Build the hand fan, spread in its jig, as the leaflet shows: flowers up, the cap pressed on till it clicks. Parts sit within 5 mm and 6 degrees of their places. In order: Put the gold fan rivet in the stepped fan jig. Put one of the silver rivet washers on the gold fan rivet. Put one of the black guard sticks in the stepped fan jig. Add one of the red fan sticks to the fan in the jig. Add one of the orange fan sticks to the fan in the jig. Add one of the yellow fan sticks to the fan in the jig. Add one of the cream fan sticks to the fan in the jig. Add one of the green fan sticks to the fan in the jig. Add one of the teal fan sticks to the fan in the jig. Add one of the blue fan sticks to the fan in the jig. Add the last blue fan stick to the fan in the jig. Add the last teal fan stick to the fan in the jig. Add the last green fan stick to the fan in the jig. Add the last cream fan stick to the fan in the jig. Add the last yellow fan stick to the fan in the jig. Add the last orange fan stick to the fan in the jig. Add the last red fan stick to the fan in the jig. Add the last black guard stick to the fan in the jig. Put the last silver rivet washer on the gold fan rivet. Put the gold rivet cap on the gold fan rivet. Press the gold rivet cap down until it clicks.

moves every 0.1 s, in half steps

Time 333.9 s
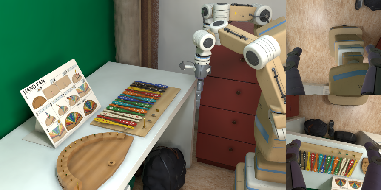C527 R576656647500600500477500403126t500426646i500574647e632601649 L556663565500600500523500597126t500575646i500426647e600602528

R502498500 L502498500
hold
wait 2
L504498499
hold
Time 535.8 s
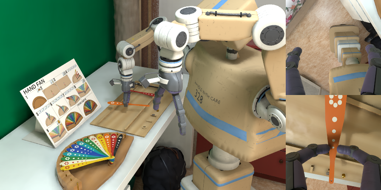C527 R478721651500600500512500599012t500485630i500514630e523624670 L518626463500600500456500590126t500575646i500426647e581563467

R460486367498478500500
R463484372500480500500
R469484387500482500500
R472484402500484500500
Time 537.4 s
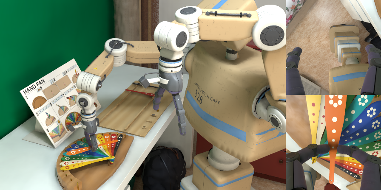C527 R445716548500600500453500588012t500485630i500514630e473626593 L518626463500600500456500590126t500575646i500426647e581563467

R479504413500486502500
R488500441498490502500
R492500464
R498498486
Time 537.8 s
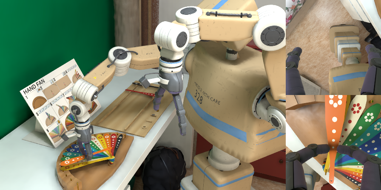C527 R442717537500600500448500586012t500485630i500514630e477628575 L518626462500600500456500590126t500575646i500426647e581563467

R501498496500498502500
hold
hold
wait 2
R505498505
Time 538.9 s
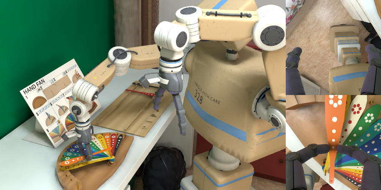C527 R442717537499600500448500585012t500485630i500514630e477628575 L518626463500600500456500590126t500575646i500426647e581563467

R506498499
R507500495
R509502493
R509502493
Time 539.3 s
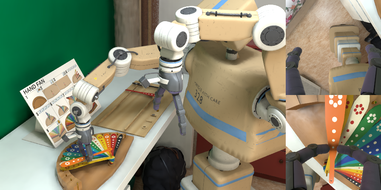C527 R443718536499600500448500585012t500485630i500514630e478629574 L518626463500600500456500590126t500575646i500426647e581563467

R510502492
R510502492
R509502493
R509502493
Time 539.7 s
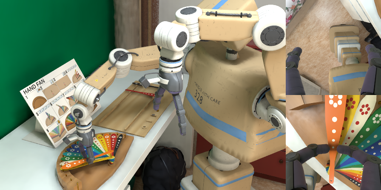C527 R444719534499600500447500585012t500485630i500514630e478629573 L518626463500600500456500590126t500575646i500426647e581563467

R509502495
R506502499
R504504501
R504504503
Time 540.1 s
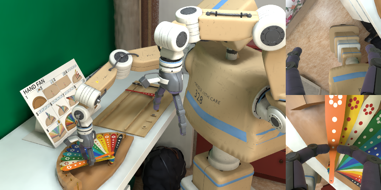C527 R445720533500600500448500585012t500485630i500514630e479630572 L518626463500600500456500590126t500575646i500426647e581563467

R504506503
R504508503
R504508501
R504508501
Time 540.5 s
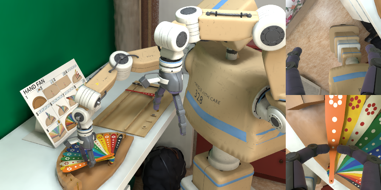C527 R445722534500600500448500585012t500485630i500514630e479632572 L518626463500600500456500590126t500575646i500426647e581563467

R504508503
R504506503
R504502503
hold
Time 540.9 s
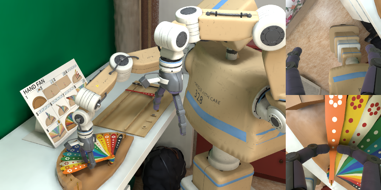C527 R445724534500600500447500585012t500485630i500514630e479633571 L518626463500600500456500590126t500575646i500426647e581563467

hold
hold
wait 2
R502496500
hold
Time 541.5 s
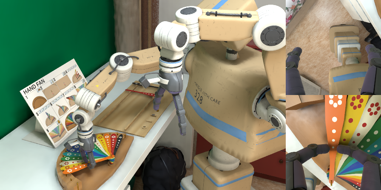C527 R444724534499600500448500585012t500485630i500514630e479633571 L518626463500600500456500590126t500575646i500426647e581563467

hold
hold
hold
hold
Rt500501500i500497499
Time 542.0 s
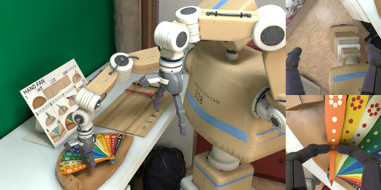C527 R444724533499600500448500585012t500485630i500514630e479633571 L518626463500600500456500590126t500575646i500426647e581563467

Rt500499500i500499500
Rt500498500i500502500
Rt500497500i500503500
hold
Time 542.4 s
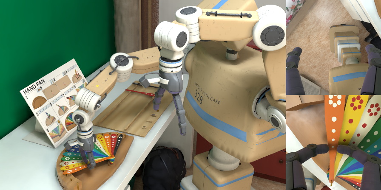C527 R444724533499600500448500585015t500483630i500515630e479633571 L518626463500600500456500590126t500575646i500426647e581563467

Ri500502500
hold
Ri500501500
R504494503
R504488503
R507480509500506498500
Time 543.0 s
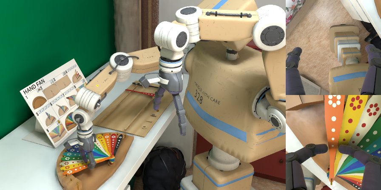C527 R444723533499600500448500585019t500482630i500517630e479632571 L518626463500600500456500590126t500575646i500426647e581563467

R510474522500514498500
R518472546500530498500
R526472573500548500500e471476596
R534476599500566500500e475472620
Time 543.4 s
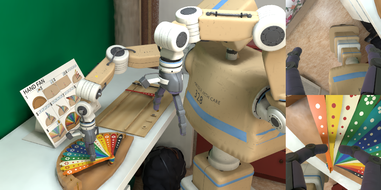C527 R447718542500600500467500594019t500482630i500517630e474628585 L518626462500600500456500590126t500575646i500426647e581563467

R540484619500578498500e484478629
R543492627500584498500e498484628 Le492502501
R545496630500588498500e512490628
R546498632503588496500e521500627
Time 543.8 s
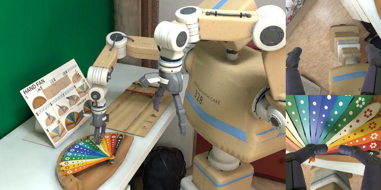C527 R456716569499600499527501596019t500482630i500517630e474624614 L518626463500600500455500590126t500575646i500426647e581563467

R546498630503588496500e534508620
R546498630502588498500
R545498628500586498500
R545500630500588498500
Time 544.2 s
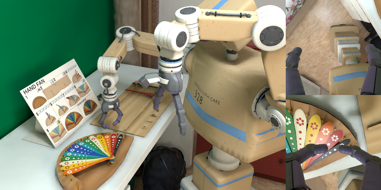C527 R465716596500600499580501561019t500482630i500517630e485626642 L518626463500600500456500590126t500575646i500426647e581563467

R543506625502586498500
R543510627502586498500
R545512628502586498500
R543512625502586498500
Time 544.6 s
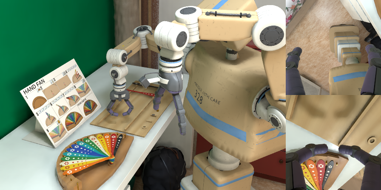C527 R474719623500600499600500501019t500482630i500517630e505632662 L518626463500600500456500590126t500575646i500426647e581563467

R545512628502588498500
R545508626502586500500e600502544
R545504626502584500500e588478531 Le494498497
R543500625502584500500e572460521 Le494502499
